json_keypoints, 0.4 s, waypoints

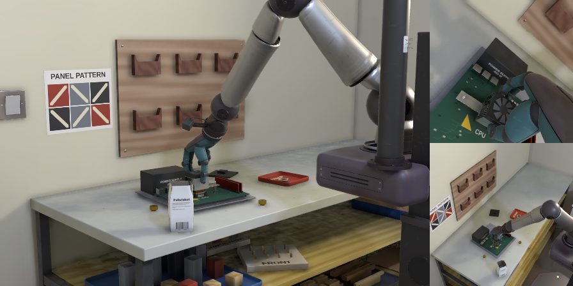R 527 245 73, 0 -2 -100, 100 4 0, 42, tips 15 18 124, 23 75 125, 6 75 126, -10 43 56, -22 41 51. Base. Camera -819 1132 445, 81 -57 -17, -58 -82 0
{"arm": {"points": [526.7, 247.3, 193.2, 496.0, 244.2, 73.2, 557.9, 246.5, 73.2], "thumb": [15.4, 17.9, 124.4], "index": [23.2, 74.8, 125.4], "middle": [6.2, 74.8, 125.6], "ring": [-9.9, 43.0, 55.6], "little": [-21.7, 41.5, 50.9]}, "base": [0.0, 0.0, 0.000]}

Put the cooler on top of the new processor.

{"arm": {"points": [526.5, 247.1, 191.5, 492.1, 243.8, 71.4, 561.3, 246.4, 71.5], "thumb": [15.4, 12.9, 124.3], "index": [23.4, 79.4, 125.2], "middle": [6.3, 79.2, 125.6], "ring": [-10.1, 43.3, 55.4], "little": [-21.3, 41.5, 50.9]}, "base": [-0.1, 0.1, 0.001]}
